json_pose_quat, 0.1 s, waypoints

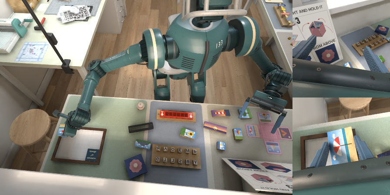R 255 -702 74, -13 -63 -76, -98 19 2, 58. L 446 131 255, 68 -65 -34, -73 -64 -22, 110. Base. Camera 630 -332 907, -50 7 -86, 17 98 -2
{"right": {"position": [0.255, -0.702, 0.074], "rotation": [0.269, 0.600, -0.723, 0.212], "gripper": 0.058}, "left": {"position": [0.446, 0.131, 0.255], "rotation": [0.148, 0.718, -0.395, 0.554], "gripper": 0.110}, "base": [0.000, 0.000, 0.000]}

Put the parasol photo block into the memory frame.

{"right": {"position": [0.252, -0.707, 0.052], "rotation": [0.276, 0.576, -0.742, 0.204], "gripper": 0.052}, "left": {"position": [0.446, 0.131, 0.254]}}
